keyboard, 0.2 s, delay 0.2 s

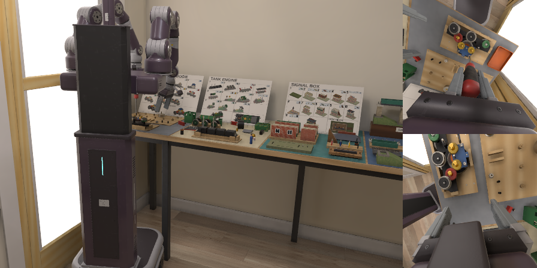R -213 395 2014, -28 95 11, 38 0 92, 94. L -370 303 2086, -1 100 -1, -99 -1 14, 30. Base. Camera 507, 1 26 97, 100 -3 0

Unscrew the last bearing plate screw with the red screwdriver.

L> e25 x10
